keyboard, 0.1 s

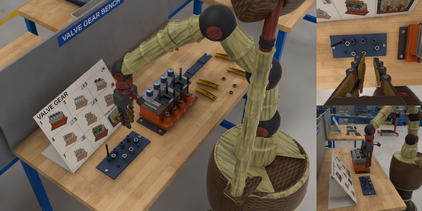R -148 1264 1128, 1 100 1, 59 -1 80, 20. Base. Camera 1451, -2 72 69, 100 2 0

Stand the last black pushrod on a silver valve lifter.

> a19 f4 s12
